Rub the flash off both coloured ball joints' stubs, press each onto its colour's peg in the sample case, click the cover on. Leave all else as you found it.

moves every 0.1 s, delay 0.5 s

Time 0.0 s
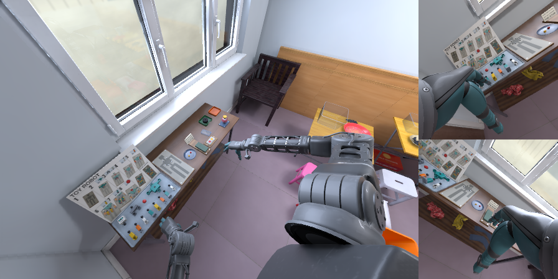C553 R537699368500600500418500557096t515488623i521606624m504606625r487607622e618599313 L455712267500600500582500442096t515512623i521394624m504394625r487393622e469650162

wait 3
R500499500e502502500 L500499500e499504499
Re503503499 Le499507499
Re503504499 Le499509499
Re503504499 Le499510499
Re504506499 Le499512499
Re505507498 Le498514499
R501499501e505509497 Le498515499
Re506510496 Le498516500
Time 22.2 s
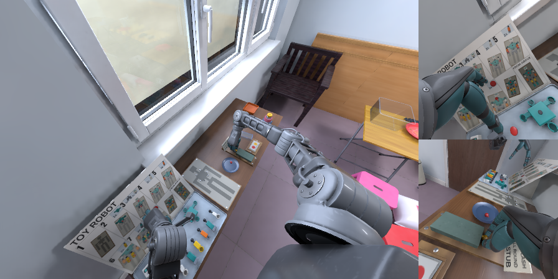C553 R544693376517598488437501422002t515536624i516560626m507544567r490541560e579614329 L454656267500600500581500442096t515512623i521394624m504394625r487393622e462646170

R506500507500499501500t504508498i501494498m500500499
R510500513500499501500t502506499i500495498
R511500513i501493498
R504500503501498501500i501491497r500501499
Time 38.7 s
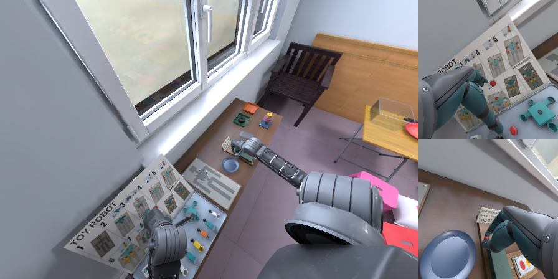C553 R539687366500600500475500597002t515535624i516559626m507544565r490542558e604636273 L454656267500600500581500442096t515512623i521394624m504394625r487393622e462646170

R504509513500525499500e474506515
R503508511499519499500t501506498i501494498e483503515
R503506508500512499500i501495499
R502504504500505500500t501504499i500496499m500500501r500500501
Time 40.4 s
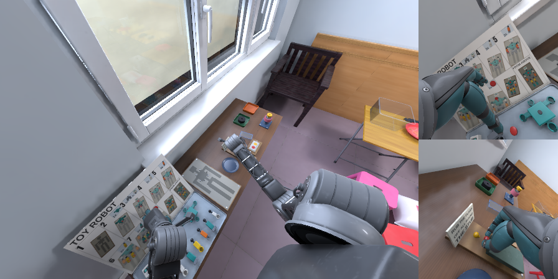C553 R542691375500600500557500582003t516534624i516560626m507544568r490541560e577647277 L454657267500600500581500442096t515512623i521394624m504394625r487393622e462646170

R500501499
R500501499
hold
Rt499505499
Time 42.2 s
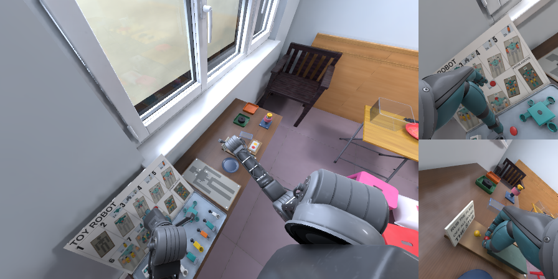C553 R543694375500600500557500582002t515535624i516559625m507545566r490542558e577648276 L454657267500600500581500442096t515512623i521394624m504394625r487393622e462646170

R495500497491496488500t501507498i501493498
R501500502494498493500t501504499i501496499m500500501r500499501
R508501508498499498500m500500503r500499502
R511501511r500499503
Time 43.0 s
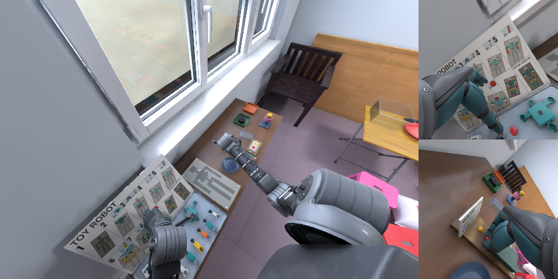C553 R542693374520597486552502585002t515535624i516559626m506545563r490543557e574647285 L454656267500600500581500442096t515512623i521394624m504394625r487393622e462646170

R491501486i502490497m500500498r500500498
R498501496500501500500t501508498m500500497
R506501507500503500500i502489496r500501498e500498508
R510501514500504499500t501509497
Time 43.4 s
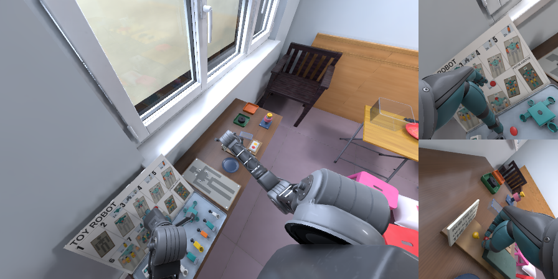C553 R544693376520597486552502586002t515535624i516559626m506544567r490542559e574646285 L454657267500600500581500442096t515512623i521394624m504394625r487393622e462646170

R510501514501504499500i501493498
R503501504
R495501492501501501500t501509497i500495498m500501499r500500499
R491501485501501501500t501510497i501492497
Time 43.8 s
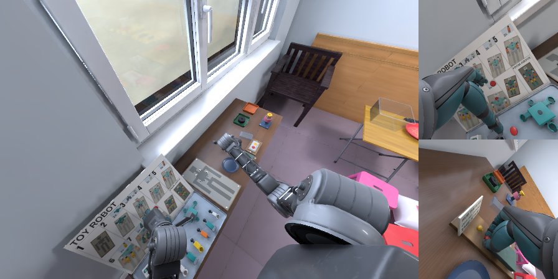C553 R542694373520597486552501585002t516535624i516558625m507545564r490542557e574647285 L454657266500600500581500442096t515512623i521394624m504394625r487393622e462646170

R491501485i501490496
R498501496500502500500t501507498i501491497
R506501508500503500500t501508498i501490497
R511501514501504500500t501510497
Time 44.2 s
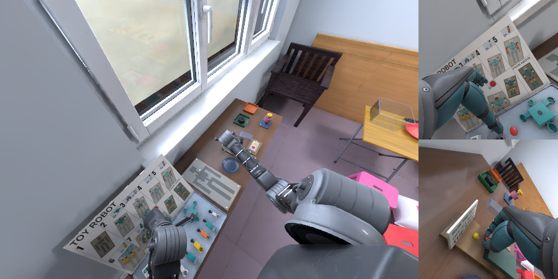C553 R544693376520597486556500583002t515535624i516559626m507545563r490543556e573646286 L454657267500600500581500442096t515512623i521394624m504394625r487393622e462646170

R510501513501504500500
R503501503501502500500
R496500492501499501500
R492501485501498502500t501509497i501493498
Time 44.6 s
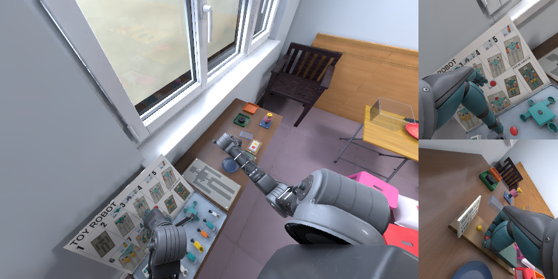C553 R542694373519597487558500581002t515535624i516558625m507545562r490543556e572647285 L454657266500600500581500442096t515512623i521394624m504394625r487393622e462646170

R491501485501499502500t501506499i501495499m500499501r500500501
R495501490t500506498i501494498m500499502
R498501495t500506498i501492497
Rt500507498i501490497
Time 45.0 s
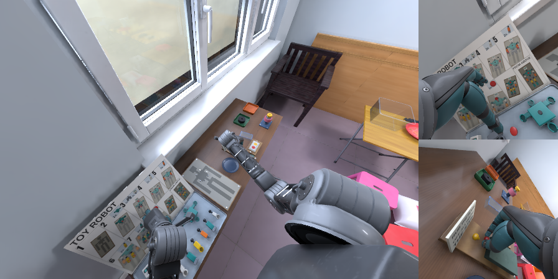C553 R544694376518598487561499579002t515535624i516559625m507545562r490543556e571647285 L454657267500600500581500442096t515512623i521394624m504394625r487393622e462647170

Rt500508498i501489497m500500499
Rt501509497
Rm500501499r500500499
R502501500501500501500
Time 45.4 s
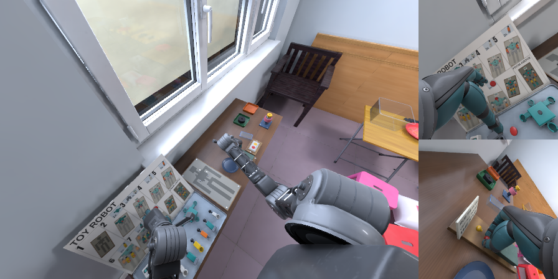C553 R541694372516598489560499580001t516536624i516560626m507544564r490543556e572648282 L454656267500600500581500442096t515512623i521394624m504394625r487393622e462646170

R506501504504501505500
R511501509507501510500
R514501513508501512500e516499490
R513501512508501512500
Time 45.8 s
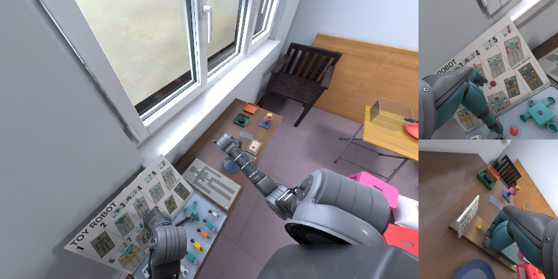C553 R541694372516598489560499580001t516536624i516559626m507545563r490543556e572648282 L454657267500600500581500442096t515512623i521394624m504394625r487393622e462647170

R506501503506501508500
R497501491e510499493
R491501485501500501500t499511497e513497497
R492501486501500501500e510498496
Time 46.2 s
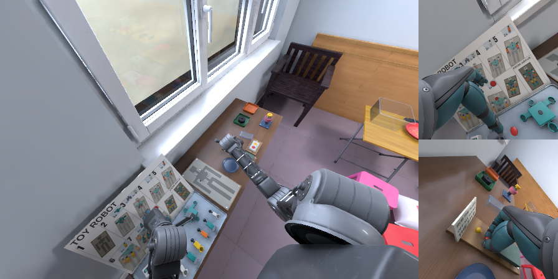C553 R544694375504600497561500579002t516534624i516557625m507545563r490543556e576648278 L454657267500600500581500442096t515512623i521394624m504394625r487393622e462647170

R499501496501500502500
R507501506502499503500
R512500513502499504500
R513500513503499504500
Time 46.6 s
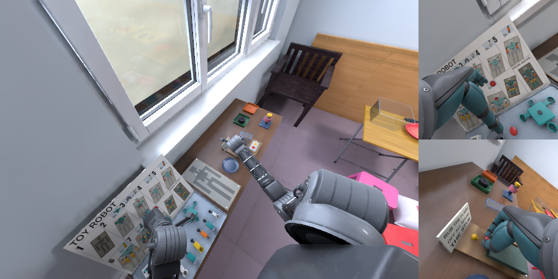C553 R544694374497600502561500579002t516535624i516558626m507545563r490543556e580647275 L454656267500600500581500442096t515512623i521394624m504394625r487393622e462647170

R505501503502498503500
R496501491502497502500
R491501485502497501500
R492501486502497501500
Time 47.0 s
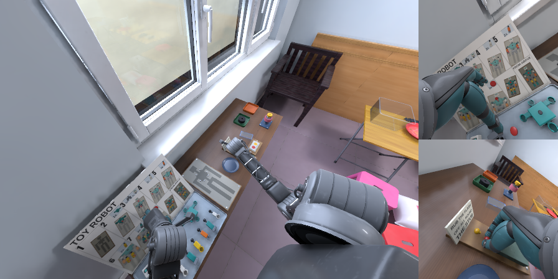C553 R543693374493600505561500579002t516535624i516558625m507545563r490543556e583646275 L454656266500600500581500442096t515512623i521394624m504394625r487393622e462646170

R500501496501497501500
R507501506501497501500
R511501512501498501500
R511501513501498501500e508496508
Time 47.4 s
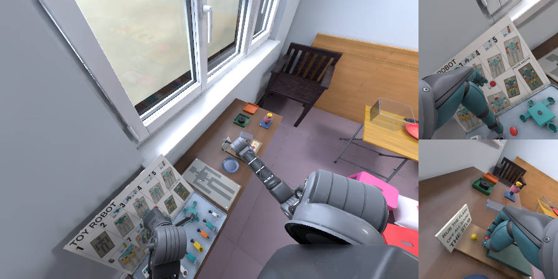C553 R544693374489599508558500581002t515535624i516559626m507545563r490543556e585646271 L454656267500600500581500442096t515512623i521394624m504394625r487393622e462646170

R505500504500498500500
R497500493500498499500
R491501486
R491502485499499499500
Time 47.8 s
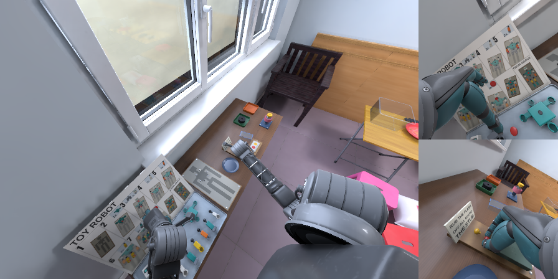C553 R544693375486599510554499584002t516535624i516558626m507545563r490543556e587645271 L454656266500600500581500442096t515512623i521394624m504394625r487393622e462646170

R499501496498500498500
R507501507498501498500
R511501513498501498500
R511501514498501497500
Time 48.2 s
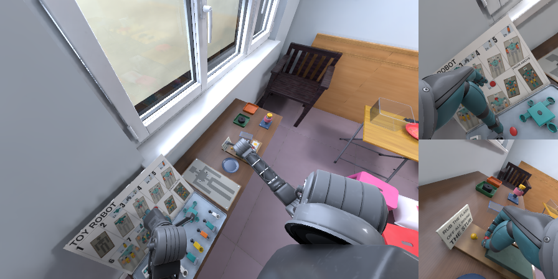C553 R543693374486599510552499585002t515536624i516559626m507545563r490543556e588645270 L454656267500600500581500442096t515512623i521394624m504394625r487393622e462647170

R505501508497502496500t498510497i502491497
R498501500496503494500
R494501496495504493500
R492500495496503493500
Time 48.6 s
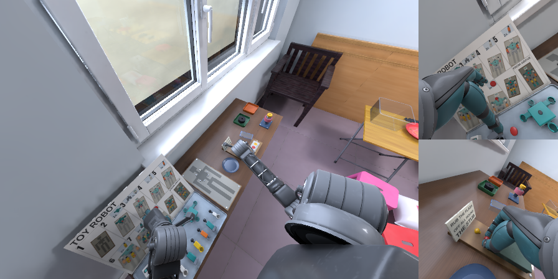C553 R543693374488599508552500585002t516535624i516558626m507545563r490543556e587645273 L454656267500600500581500442096t515512623i521394624m504394625r487393622e462646170

R494500496497502496500
Rt501507498i501493498
R500500500500500500500t500502499i500497499
Rt501499500i500501500
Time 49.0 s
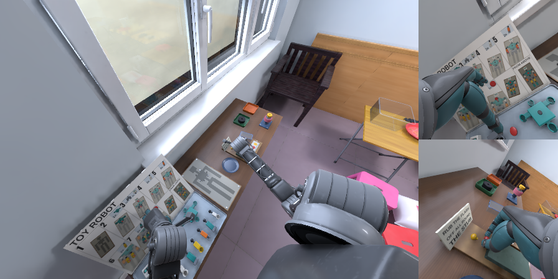C553 R544693376497600502556500583001t515536624i517559626m507545563r490543556e583646277 L454656267500600500581500442096t515512623i521394624m504394625r487393622e462646170

Rt501497500i500503500
Rt501495500i500505500
Rt501493500i499507500m500498503r500498504
Rt501495500i499505500m500499503r500499505
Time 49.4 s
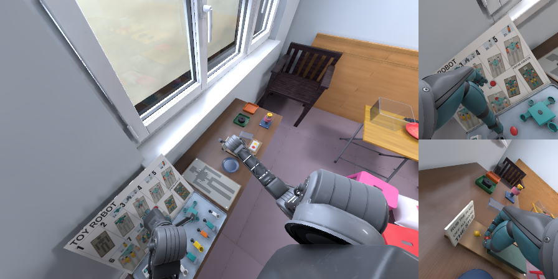C553 R543693375500600500558500582002t514535624i517559626m507545563r490543556e581646279 L454656267500600500581500442096t515512623i521394624m504394625r487393622e462646170

Ri499503500m499499508r500499505
Rm499499507r500499506
Ri499500499m500498505r500499505
Ri499500500m500500503r500499504
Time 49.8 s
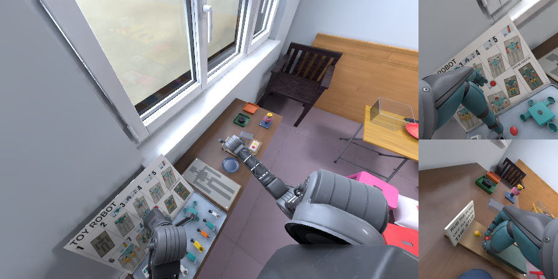C553 R543693375500600500557500582009t514530624i516563626m507545564r490543556e581646279 L454656267500600500581500442096t515512623i521394624m504394625r487393622e462646170

hold
Rm500501502
Ri500499500r500500501
R501500500
